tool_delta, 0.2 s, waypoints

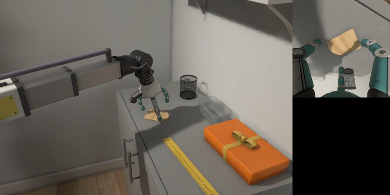R 25 585 960, 23 96 17, -17 -13 98, 110, tips 0 -63 146, 55 31 147, -55 32 147. Camera 1430, -2 48 88, 100 3 0

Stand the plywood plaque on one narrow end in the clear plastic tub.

R500504509508517499501t500500500i500501499m500500500
